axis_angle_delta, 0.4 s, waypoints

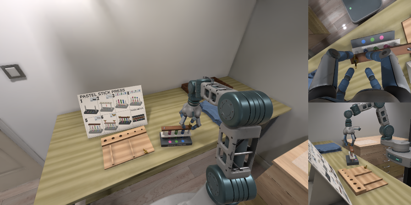R 468 -229 145, 0 0 -100, 95 32 0, 55, tips 0 -37 158, 36 0 157, 0 36 157, -36 0 157. Base. Camera 22 136 724, 75 -24 -61, -31 -95 0

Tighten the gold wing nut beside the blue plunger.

position: -1.0 -0.9 -0.2; rotation: 0.38 0.92 0.13 0.2; gripper: 5.4; thumb: 0.0 0.1 -0.1; index: 0.0 0.0 0.1; middle: 0.0 0.1 0.0; ring: 0.0 0.0 0.0
base: 0.0 0.0 0.0
